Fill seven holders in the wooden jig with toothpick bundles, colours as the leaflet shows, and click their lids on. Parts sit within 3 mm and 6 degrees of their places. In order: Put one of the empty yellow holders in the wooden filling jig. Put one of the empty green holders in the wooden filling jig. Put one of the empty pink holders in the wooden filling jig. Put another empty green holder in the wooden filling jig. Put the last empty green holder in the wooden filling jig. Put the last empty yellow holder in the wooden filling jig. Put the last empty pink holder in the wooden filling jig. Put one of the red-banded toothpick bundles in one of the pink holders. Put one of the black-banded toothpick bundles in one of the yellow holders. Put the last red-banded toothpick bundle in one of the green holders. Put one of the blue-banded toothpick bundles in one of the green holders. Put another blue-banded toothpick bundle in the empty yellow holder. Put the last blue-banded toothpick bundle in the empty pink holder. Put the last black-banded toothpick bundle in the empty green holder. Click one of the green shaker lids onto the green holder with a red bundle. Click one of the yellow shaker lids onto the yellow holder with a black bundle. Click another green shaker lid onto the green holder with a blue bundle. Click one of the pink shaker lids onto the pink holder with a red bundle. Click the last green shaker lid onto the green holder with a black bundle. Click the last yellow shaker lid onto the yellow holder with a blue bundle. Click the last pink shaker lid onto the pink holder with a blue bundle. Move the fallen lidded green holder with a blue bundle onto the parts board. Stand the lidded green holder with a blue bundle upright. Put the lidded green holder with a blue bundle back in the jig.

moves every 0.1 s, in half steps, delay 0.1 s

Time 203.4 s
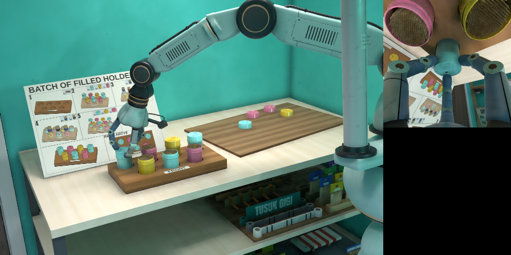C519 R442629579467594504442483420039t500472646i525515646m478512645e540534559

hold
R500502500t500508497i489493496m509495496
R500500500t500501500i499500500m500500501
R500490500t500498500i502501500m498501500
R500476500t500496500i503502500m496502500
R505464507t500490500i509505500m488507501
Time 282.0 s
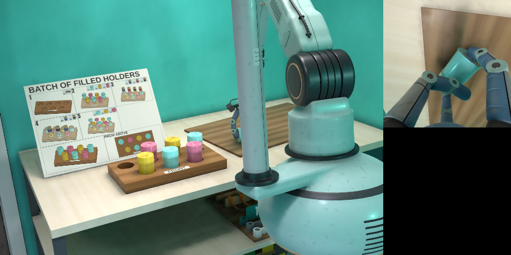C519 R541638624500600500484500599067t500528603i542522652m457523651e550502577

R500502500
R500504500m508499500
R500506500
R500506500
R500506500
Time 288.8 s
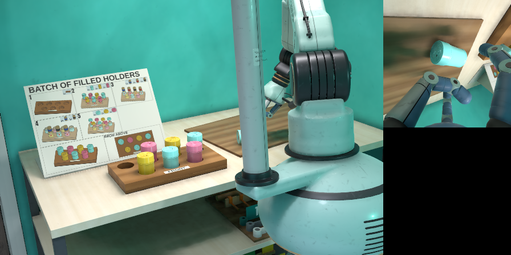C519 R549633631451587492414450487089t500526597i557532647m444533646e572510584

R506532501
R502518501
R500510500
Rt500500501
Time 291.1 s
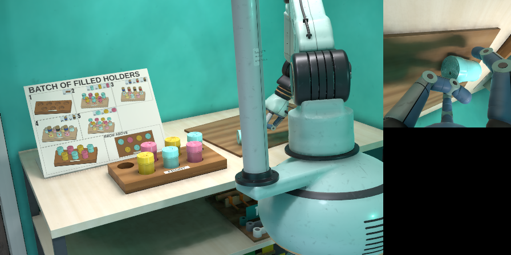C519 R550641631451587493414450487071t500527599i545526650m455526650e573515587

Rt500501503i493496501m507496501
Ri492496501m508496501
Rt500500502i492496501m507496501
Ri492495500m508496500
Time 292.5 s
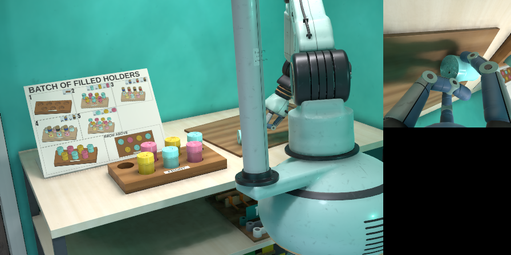C519 R550641631450587493414450487050t500528603i530517652m468517653e573515587

R497472501501502485500
R496442500504502470500
R494430499505500464500
R494438499504500466500
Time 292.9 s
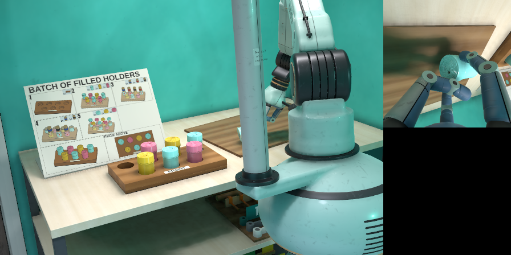C519 R550631631466594495407466487049t500528602i530515652m468517653e567504580

R496456500504500466500
R496472500505500464500
R494482499505500464500
R494490499504500466500
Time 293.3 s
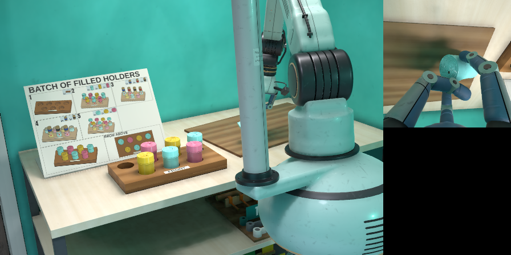C519 R550624631491600499401491487049t500528603i530515652m468517653e559497573

R493494501504500466500
R493496501504500466500
R492496498505500464500
R492496498505500464500
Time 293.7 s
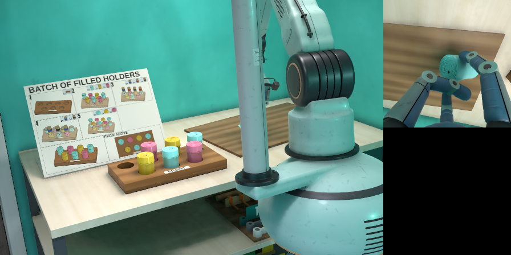C519 R549623631517599502402517487049t500528603i530515652m468517653e550497572

R492496498505500464500
R492498498505500464500
R491498500506500465500
R491498500505500467500
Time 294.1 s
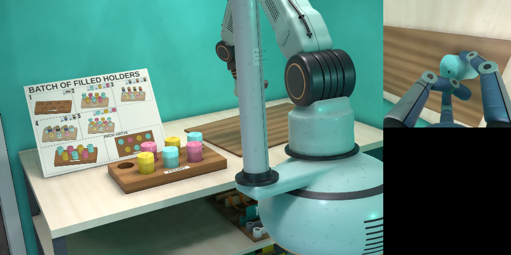C519 R548622631542591506410542488049t500528602i530515652m468517653e542500573

R492498498504500466500
R492500498505500464500
R492502498505500464500
R492502498506500465500
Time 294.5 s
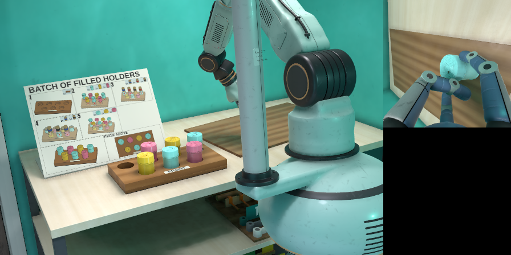C519 R547622631564577508424564489049t500528603i530515652m468517653e533507575

R492506498505500467500
R492510498504500466500
R491514500505500469500
R494516499505500473500
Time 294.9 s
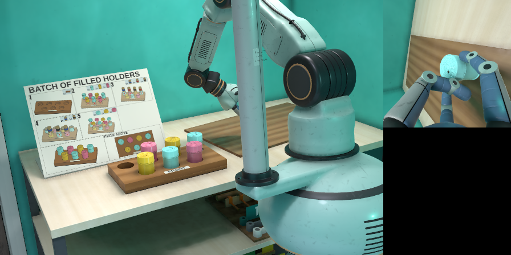C519 R546623631580558511442581492049t500528602i530515652m468517653e524518578

R496514498503500481500
R498508499501500489500
R500504500501500494500
R500502500
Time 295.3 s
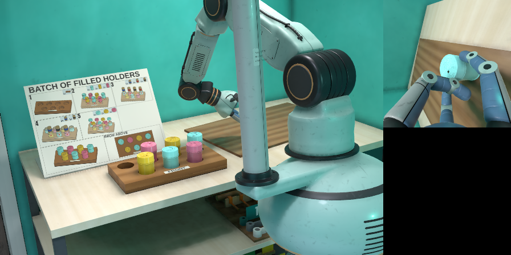C519 R546625630586550512451587493049t500528603i530515652m468517653e521524579

hold
hold
hold
R500504500
R500508500
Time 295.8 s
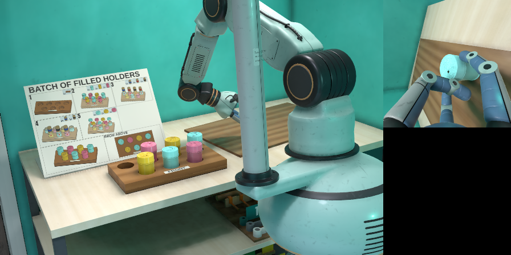C519 R546625630586550512451587493049t500528602i530515652m468517653e521525579

R500510500
R500510500
R500510500
R500510500
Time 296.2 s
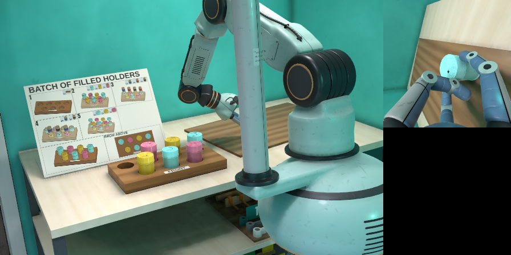C519 R546627630586550512451587493049t500528602i530515652m468517653e521526580

R500510500
R500510500
R500510500
R500498500
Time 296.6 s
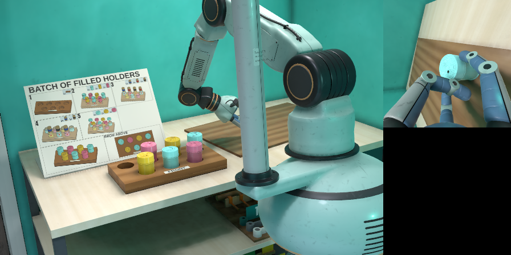C519 R546629630586550512451587493048t500528603i530514652m469515653e520528580

hold
hold
hold
hold
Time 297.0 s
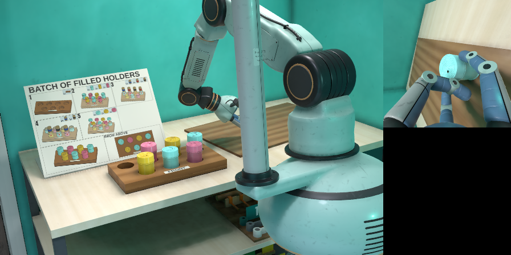C519 R546629630586550512451587493048t500528602i530514652m468516653e520527580

hold
Ri509505500m490506500
Ri509506500m491506500
Ri509507501m491506500
Ri504504499m496503499
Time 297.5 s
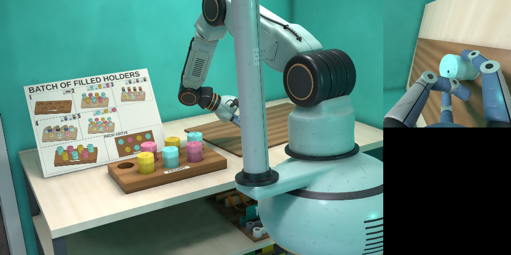C519 R546629630586550512451587493059t500528603i537518652m461520653e520527580

Ri504504498m496504498
Ri504503498m496504498
Ri504503498m496503498
Ri504503498m496503498
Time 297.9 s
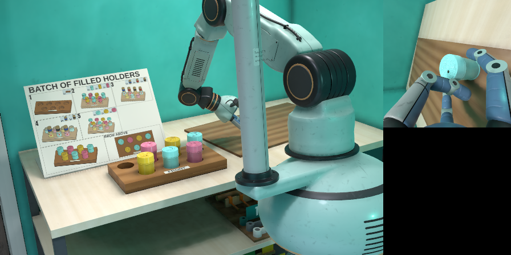C519 R546629630586550512451587493068t500528602i541523651m457525651e520527580

Ri504503498m496503498
Ri504503498m496503498
Ri504503498m496502498
Ri503502498m498501498
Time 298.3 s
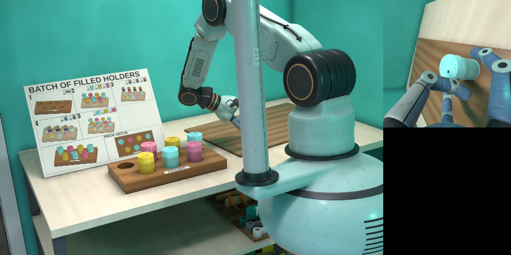C519 R546629630586550512451587493075t500528602i546526648m452528649e520527580

R500496500499500502500
R492476498499500511500m500500499
R486454497499500520500
R486446497496500525500
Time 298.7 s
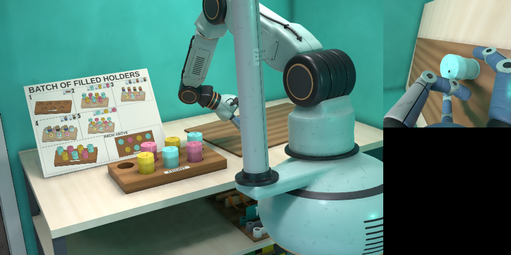C519 R544625630583554512446584493077t500528603i548528647m451528647e522520578

R489456499495500527500
R496470500495502527500
R502480501496502530500
R506488501495502531500
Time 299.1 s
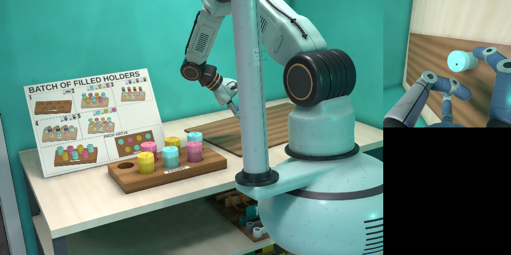C519 R542617630571570510430571491077t500528602i548528647m451528647e529508573

R509494500495502531500
R510498503495502533500
R508498502495500533500
R509498500496500534500
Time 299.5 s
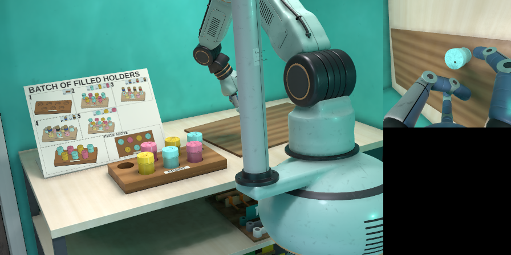C519 R543617630552586506415552489077t500528603i548528647m451528647e538500570

R509498500497502532500
R510498503495502531500
R508500502495502531500
R509500500496502534500
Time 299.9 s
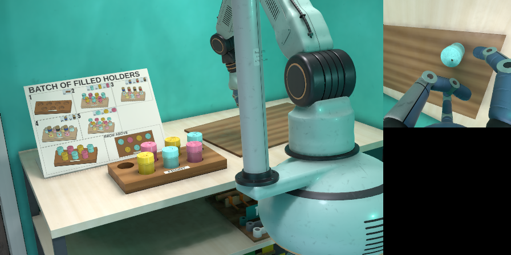C519 R545617630530595503405530489077t500528602i548528647m451528647e546495569

R509500500496502534500
R508500502496500530500
R506500501497500523500
R504500500498502517500
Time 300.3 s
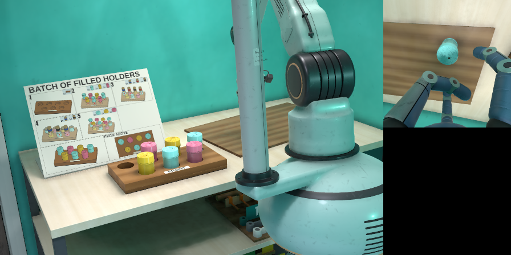C519 R546617630507600500401507490077t500528603i548528647m451528647e553493569

R502500501499500511500
R502500501499500506500
hold
hold
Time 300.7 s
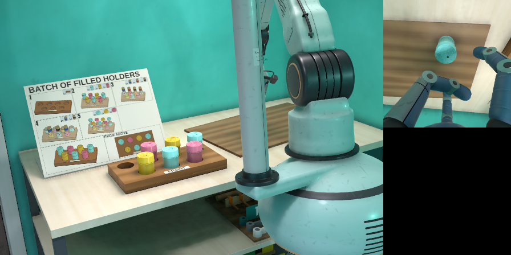C519 R546617630500600500400500490077t500528602i548528647m451528647e554493569

hold
Rt500490516i485491500m516491500
Rt500457538i488493500m512493500
Rt500435540
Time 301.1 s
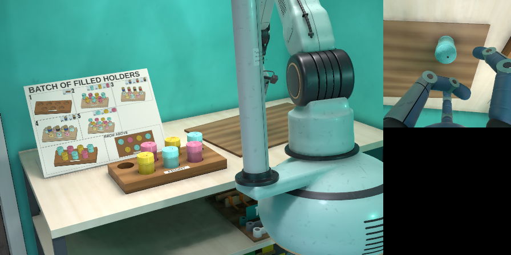C519 R546617630500600500400500490062t500522613i541524647m459524647e554493569

Rt500450524
Rt500471507
Rt500489501
hold
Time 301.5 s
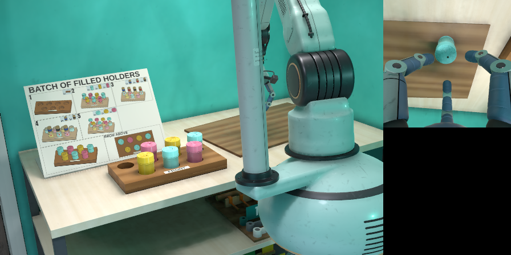C519 R546617630500600500400500490065t500463646i537521647m463521647e554493569

Rt500496500
Rt500498500
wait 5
R503524499
R503548499
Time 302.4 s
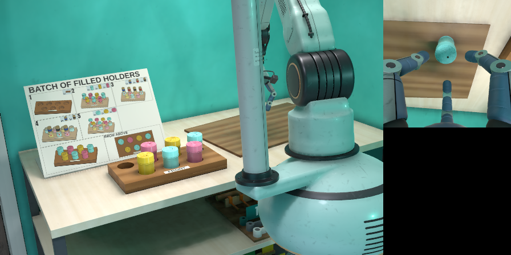C519 R546617630500600500400500490068t500458647i536521647m463521647e554494570

R502552501
R502542501
R502530501
R500520500
